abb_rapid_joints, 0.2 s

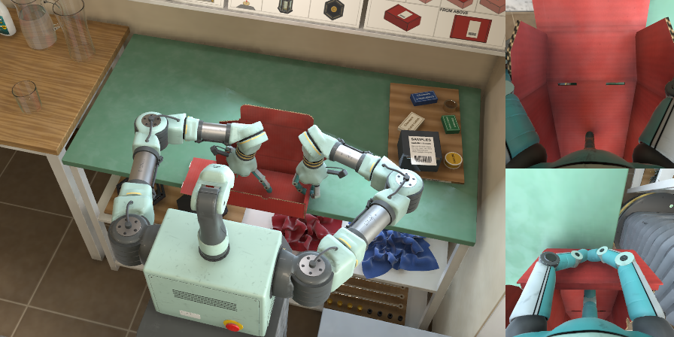R joints 85 34 -90 105 -129 107 64, 483 -149 32, 0 -1 -100, -88 47 0, 3, tips 0 -9 142, 6 0 140, -12 7 143. L joints 86 18 -95 97 -139 122 68, 476 90 23, -1 24 -97, 87 49 12, 142, tips 0 109 127, 96 -56 128, -96 -55 128. Torso joints 265. Base. Camera -618 -270 1553, 59 16 -79, 25 -97 -1
T_ROB_R: MoveAbsJ [85.0,34.3,-90.1,104.5,-129.3,107.5,64.2], vmax, fine, tool0;
T_ROB_R: g_MoveTo 3.4;
T_ROB_R: Set_thumb [0.0,-9.2,142.3];
T_ROB_R: Set_index [5.6,-0.4,140.1];
T_ROB_R: Set_middle [-12.3,7.3,143.3];
T_ROB_L: MoveAbsJ [86.1,17.9,-94.9,97.5,-138.6,121.8,68.0], vmax, fine, tool0;
T_ROB_L: g_MoveTo 142.1;
T_ROB_L: Set_thumb [0.0,108.9,127.0];
T_ROB_L: Set_index [95.5,-55.5,128.4];
T_ROB_L: Set_middle [-95.8,-55.4,128.2];
Set_torso [264.7];
Set_base [0.0,0.0,0.0];

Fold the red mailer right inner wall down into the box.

T_ROB_R: MoveAbsJ [82.1,37.8,-85.9,105.4,-126.5,103.4,63.1], vmax, fine, tool0;
T_ROB_R: g_MoveTo 23.1;
T_ROB_R: Set_thumb [0.0,13.2,126.4];
T_ROB_R: Set_index [-20.1,-11.9,117.2];
T_ROB_R: Set_middle [19.4,-11.6,116.3];
T_ROB_L: MoveAbsJ [86.0,17.1,-96.1,96.6,-138.6,122.2,67.4], vmax, fine, tool0;
T_ROB_L: Set_thumb [0.0,107.3,128.3];
T_ROB_L: Set_index [95.9,-55.7,127.9];
T_ROB_L: Set_middle [-89.8,-53.4,133.2];
